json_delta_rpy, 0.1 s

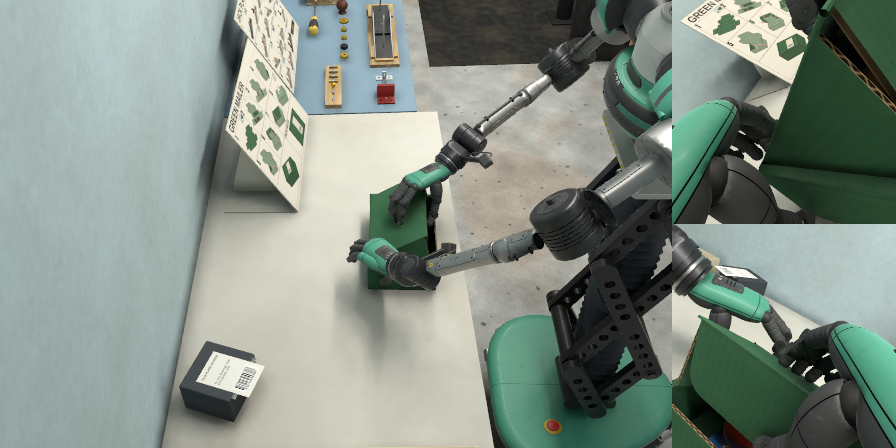R 476 14 925, 21 47 -86, 86 32 39, 66, tips 14 7 124, 21 88 125, 4 88 126, -12 88 121, -27 90 109. L 571 105 861, 24 -29 -93, -57 73 -38, 62, tips 15 -9 124, 21 -86 125, 4 -85 125, -12 -86 122, -28 -88 109. Base. Camera 562 1242 2085, 6 -72 -69, -100 -4 -4

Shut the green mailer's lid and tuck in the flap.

{"right": {"position": {"x": 0.0, "y": -0.1, "z": -1.4}, "rotation": {"roll": 0.2, "pitch": 1.0, "yaw": 0.0}, "grip": 0.56, "thumb": {"thumb_x": 0.0, "thumb_y": -1.1, "thumb_z": -0.1}}, "left": {"grip": 0.63}}
